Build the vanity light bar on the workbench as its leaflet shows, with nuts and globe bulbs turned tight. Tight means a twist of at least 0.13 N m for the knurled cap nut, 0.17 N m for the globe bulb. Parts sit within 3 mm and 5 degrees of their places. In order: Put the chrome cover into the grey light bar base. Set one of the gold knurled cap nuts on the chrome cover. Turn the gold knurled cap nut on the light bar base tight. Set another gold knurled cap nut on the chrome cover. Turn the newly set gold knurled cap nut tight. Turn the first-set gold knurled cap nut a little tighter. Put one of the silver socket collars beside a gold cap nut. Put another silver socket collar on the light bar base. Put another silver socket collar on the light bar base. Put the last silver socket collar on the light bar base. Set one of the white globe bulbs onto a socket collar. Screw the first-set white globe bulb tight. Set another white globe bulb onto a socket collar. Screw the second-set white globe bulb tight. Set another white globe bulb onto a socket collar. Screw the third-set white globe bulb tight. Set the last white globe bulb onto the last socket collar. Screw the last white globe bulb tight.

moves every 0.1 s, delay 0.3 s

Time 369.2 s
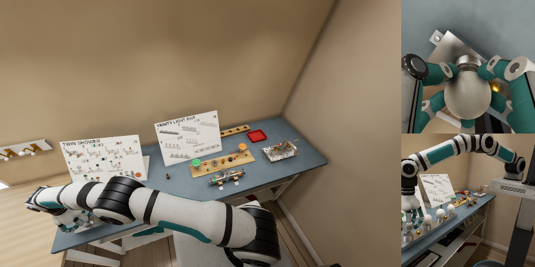C546 R361705302500600499600500503045t500469646i529490646m518525645r482524645l471490645e454601287

Rt500499500i500501500m499500500r501500500l501500500
R502497499500498500500i501500500m500501500r500501500l499500500
R502497499500496500500m500501500r499501500
R502498499500492500500t500499500m501500500l499500500
R501499499500486500500i500499500m501501500r499501500l499500500
R501499499500474501500t500497500i502498500m502502500r498502500l497499500
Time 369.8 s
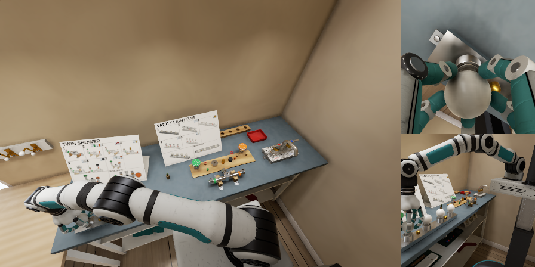C546 R361705302500600499600500504048t500467646i531490647m519526646r482525646l470489646e454601287

R502499499500459501500i502498499m502502499
R502498499500450500500i502499499
R502499500500447500500t500499500i502500500m501501500r498503500l498500500
R502499500500447500500t500499500i502500500m501502501l498500500
R502499499500447500500l498500500
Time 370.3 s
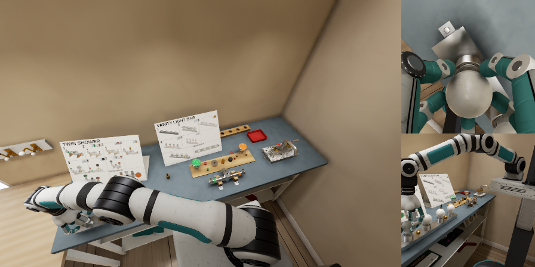C546 R361705302500600499590500544054t500464646i533489646m520528646r480527646l468489646e453601287

R502498499500447500500i502500501r499502501
R502498499500447500500l499500501
R501498499500447501500t500499500
R501499499500447501500
R502499500500447500500
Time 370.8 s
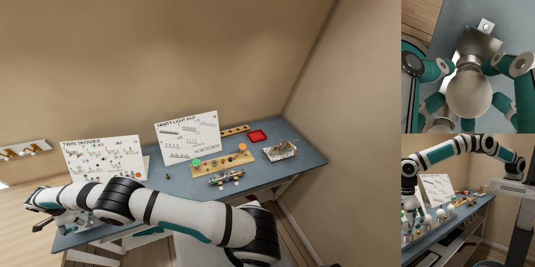C546 R361705302501600500511500599058t500463646i535488646m522530646r478530646l465488646e453601287

R502499500500447500500
R502498499500447500500
R502498499500447500500
R502499499500447500500
R502499499500447500500
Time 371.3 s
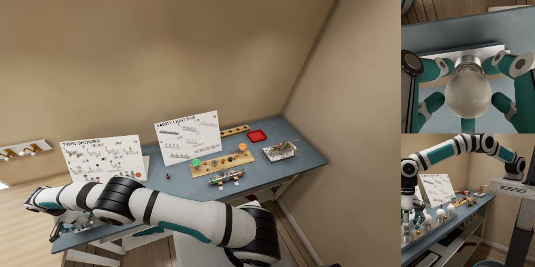C546 R361705302500600500422500563060t500462646i537488647m522530646r477531647l464488647e453601287

R502499499500447500500
R502498499500447501500
R502498500500447501500
R501498500501447500500
R501499499501447500500
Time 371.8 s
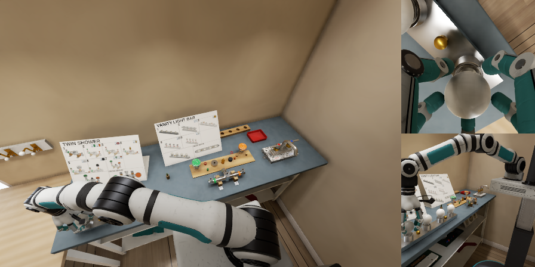C546 R361705302500600500405500468060t500462646i537488647m522530646r477531647l464488647e453601287

R502499499500447500500
R502499499500447500500
R502498499500447501500
R502498499500447501500
R501498500500448500500
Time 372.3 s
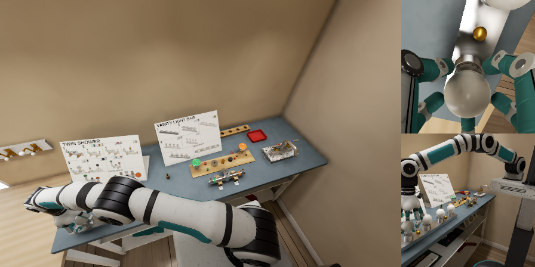C546 R361705302500600500476500403060t500462646i537488647m522530646r477531647l464488647e454600287

R501499500500448500500
R502499499500447500500
R502499499500461501500
R502499499500482501500
R502498500
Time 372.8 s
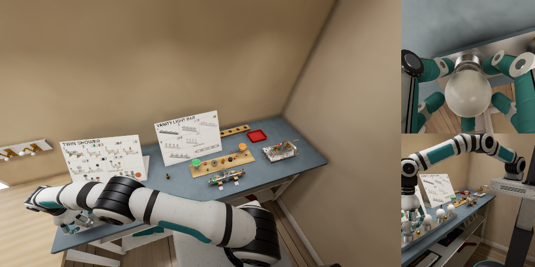C546 R360705302500600499569499427060t500462646i537488647m522530646r477531647l464488647e453601287

hold
hold
hold
R502499499500501500500t500501501i497501500m500499501r502498500l503501500
R502499499500503500500t500504501i494502500m498497501r503495500l506502500
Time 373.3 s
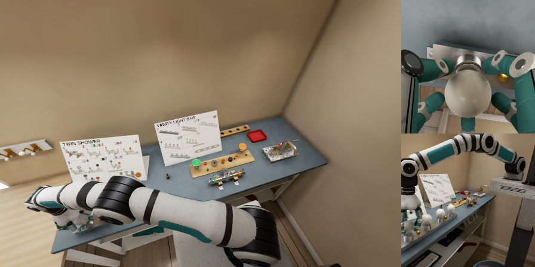C546 R361705302500600499590500456060t500462646i537488647m522530646r477531647l464488647e454600287

R502499499500509500500t500505500m497496500r503495500
R501499499500517500500t500506500i494502500m497495500r503495500l505502500
R501499500500531500500t500502499i497501499m498498499r502498499l503501499
R502499500500544500500t500505498i493502497m496494497r504495497l507502497
R502498499500550500500t500508496i487504494m492490494r507490494l513503494
R502498499500551499500t500510496i485506493m491488494r509488494l516504493
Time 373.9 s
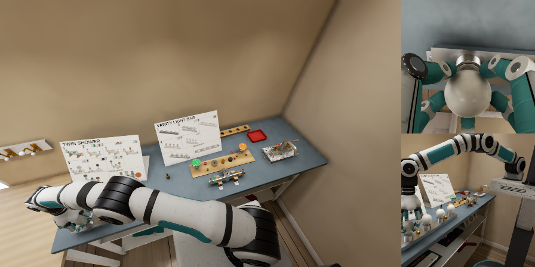C546 R361705302500600499583500444050t500467647i531490647m520527647r481526647l469490647e454601287

R502497499500551499500i486506494
R502497499500551500500r508489495
R502497499500551500500l514504494
R502497499500550500500
R502497499500550500500m493489495
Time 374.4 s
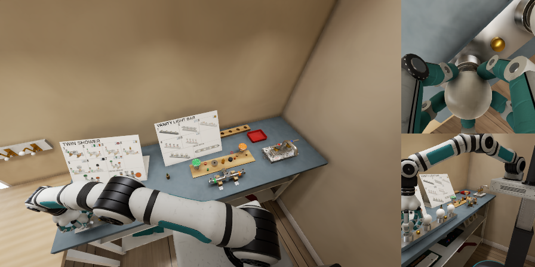C546 R361705302500600499507499400046t500469646i529490646m518525646r482525646l471491646e454601287

R502497499500551500500
R502497499500551500500
R502497499500551500500
R502497499499551500500
R502497499499551500500
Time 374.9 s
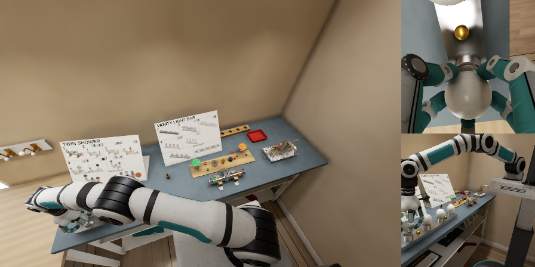C546 R361705302500600500423500437046t500469646i529490646m518525646r482525646l471491646e454600287

R502497499500551500500
R502497499500551500500
R502497499500546500500i487507494r507488495l515503494
R502497499500534500500
R502497499500523500500
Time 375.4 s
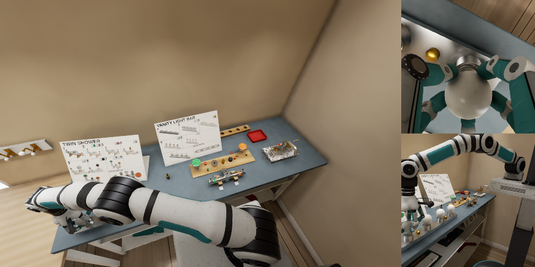C546 R361705302500600500404500527046t500469646i529490646m518525646r482525646l471491646e454601287

R502497499500518500500
R502497499500517500500
R502497499499517500500
R502497499499521501500
R502497499500534500500
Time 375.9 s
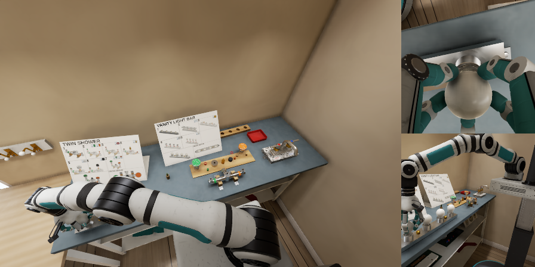C546 R361706302500600500436500577046t500469646i529490646m518525646r482524646l471491646e454601287

R502497499500546500500
R501497499500552500500
R501497499500554500500
R502497499500554500500
R502497499500553500500
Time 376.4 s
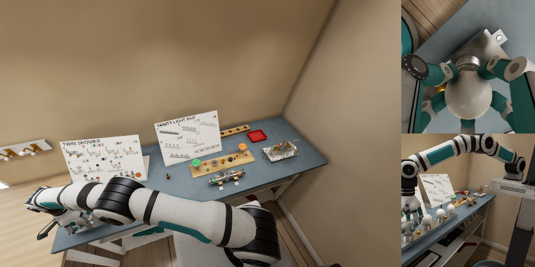C546 R361706302500600500487500599046t500469646i529490646m518525646r482524646l471491646e454601287

R502497499500553500500
R502497499500553500500
R502497499500553500500i486507494m493488495
R502497499500549500500
R502497499500529500500
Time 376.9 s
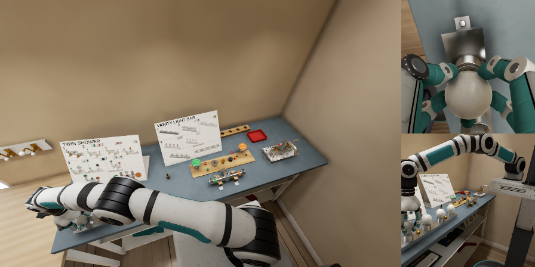C546 R361706302501600499577500564046t500469646i529490646m518525646r482524646l471491646e454602287

hold
R502497499500501501500
hold
hold
Rt500506498i490505496m495491497r505492497l510502496
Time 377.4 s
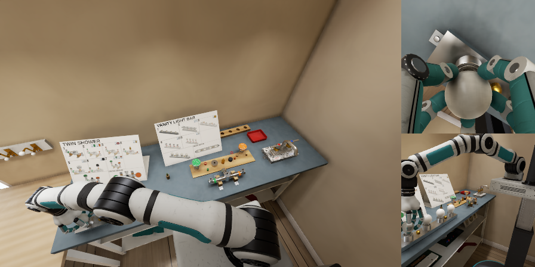C546 R361706302500600499600500503045t500469646i529490646m518525646r482524646l471491646e454601287

R502497499500499500500t500502499i497501499m499497499r501498499l503501499
R502497499500497500500t500499500i501500500m500501500r500501500l499500500
R501497499500496500500
R501497500500491500500t500499500m501500500r500501500l499500500
R502498500500482500500i500500499m501500500
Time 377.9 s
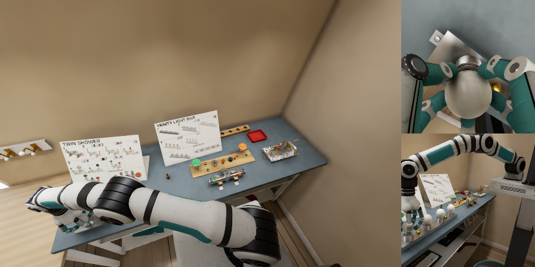C546 R361706302500600499600500504047t500468646i530490647m519525646r481525646l471490646e454601287

R502499500501467500500t500497500i503499500m502501500r498502500l497499500
R502499499501454501500i504498500m502503500r498503500l496499500
R502499499500448500500m502502499
R502499499500447500500t500498500m501502500r498502500l497499500
R502499499500447500500i501500500r499502500l498499500
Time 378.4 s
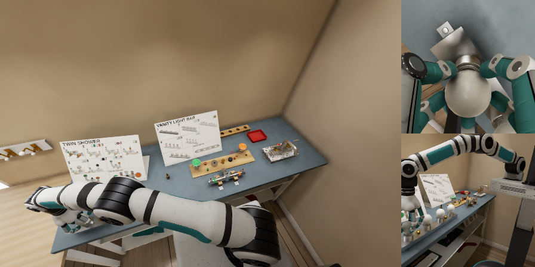C546 R360705302500600500591500542052t500466646i533490646m520528647r480527647l468490647e453601287

R502498499500447500500t500498500i501500500
R502499499500447500500m501501500
R502499499500447500500
R502499500500447500500
R501498500500447501500
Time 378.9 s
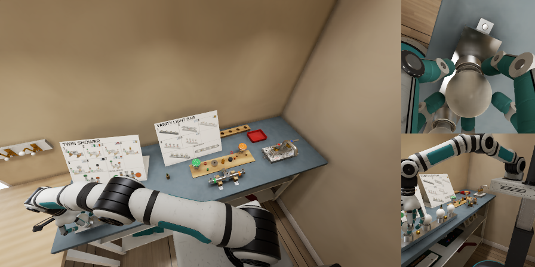C546 R361705302500600500513500599059t500463646i536488647m522530647r478530647l465488647e453601287

R501498499500447501500
R502499499500447500500
R502499499500447500500
R502499499500448500500
R502498500500448500500
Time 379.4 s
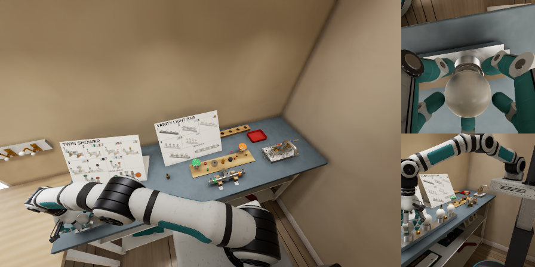C546 R360705302500600500423500564060t500462646i536488647m523531646r478530647l464488647e453601287

R502498500500447500500
R502498499500447501500
R502499499500447501500
R501499499501447500500
R501499500501447500500
